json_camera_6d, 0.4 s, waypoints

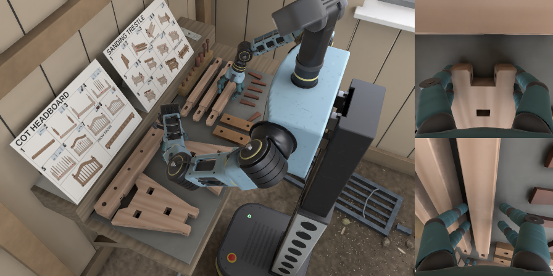R 94 -210 1617, -28 66 70, 89 46 -8, 52, tips 19 -34 131, 19 34 131, -19 34 131, -19 -34 131. L -129 46 1434, 0 61 79, 43 -72 55, 94, tips 18 54 132, 19 -57 133, -19 -62 132, -19 59 132. Base. Camera 1201, 0 -60 -80
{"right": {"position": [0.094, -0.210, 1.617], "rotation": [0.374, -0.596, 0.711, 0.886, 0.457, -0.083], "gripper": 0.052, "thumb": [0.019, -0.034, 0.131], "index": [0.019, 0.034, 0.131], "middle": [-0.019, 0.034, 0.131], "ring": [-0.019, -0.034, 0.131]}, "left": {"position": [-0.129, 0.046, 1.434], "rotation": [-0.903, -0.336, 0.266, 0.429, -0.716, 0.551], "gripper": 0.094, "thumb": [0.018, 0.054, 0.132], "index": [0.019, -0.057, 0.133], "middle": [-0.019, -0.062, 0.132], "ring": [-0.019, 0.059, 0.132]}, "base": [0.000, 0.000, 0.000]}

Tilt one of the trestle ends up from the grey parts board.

{"right": {"position": [0.094, -0.210, 1.618], "rotation": [0.374, -0.596, 0.711, 0.885, 0.457, -0.082], "gripper": 0.052, "thumb": [0.019, -0.034, 0.130], "index": [0.019, 0.034, 0.131], "middle": [-0.019, 0.034, 0.131], "ring": [-0.019, -0.034, 0.131]}, "left": {"position": [-0.122, 0.003, 1.392], "rotation": [-0.829, -0.551, 0.099, 0.515, -0.682, 0.520], "gripper": 0.079, "thumb": [0.019, 0.018, 0.131], "index": [0.019, -0.002, 0.127], "middle": [-0.019, -0.005, 0.130], "ring": [-0.019, 0.001, 0.128]}, "base": [0.000, 0.000, 0.000]}
